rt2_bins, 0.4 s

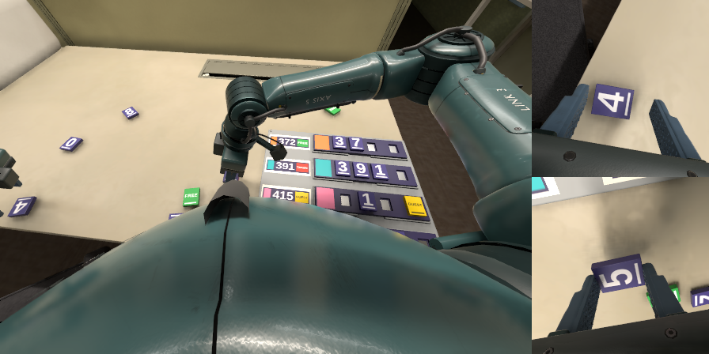R 372 38 55, 6 26 -96, -98 20 -1, 48. L 378 563 52, 1 46 -89, 100 -1 1, 68. Base. Head -8 58. Camera 98 -10 449, 53 -8 -85, -14 -99 0

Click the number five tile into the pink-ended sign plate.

0 122 57 142 128 129 125 167 128 128 128 128 128 128 98 128 128 128 128 128
